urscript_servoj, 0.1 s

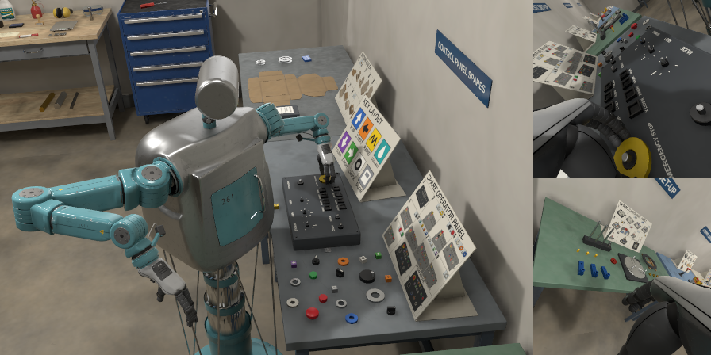R joints 75 116 -68 140 82 -55 31, 308 -417 319, 0 0 -100, 100 0 0, 96, tips 15 -12 123, 21 106 124, 4 106 125. L joints -50 27 69 79 95 -87 -99, 17 597 70, 0 0 -100, -87 50 0, 51, tips 15 -12 124, 24 -77 126, 7 -78 125. Torso joints 416. Base. Camera 1179 -1004 1304, -58 62 -53, 76 65 -6
servoj([1.3147, 2.0296, -1.1869, 2.4358, 1.4274, -0.9568, 0.5353]) # right
rq_move(0) # right
set_thumb([0.015, -0.012, 0.123]) # right
set_index([0.021, 0.106, 0.124]) # right
set_middle([0.004, 0.106, 0.125]) # right
servoj([-0.8729, 0.4791, 1.2056, 1.3825, 1.6652, -1.5261, -1.7197]) # left
rq_move(121) # left
set_thumb([0.015, -0.012, 0.124]) # left
set_index([0.024, -0.077, 0.126]) # left
set_middle([0.007, -0.078, 0.125]) # left
set_torso([0.416])
set_base([0.000, 0.000, 0.0000])

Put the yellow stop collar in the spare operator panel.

servoj([-0.8814, 0.4781, 1.2153, 1.3967, 1.6700, -1.5318, -1.7083]) # left
rq_move(115) # left
set_thumb([0.015, -0.011, 0.124]) # left
set_index([0.024, -0.078, 0.126]) # left
set_middle([0.007, -0.079, 0.125]) # left
set_base([0.000, 0.000, 0.0001])
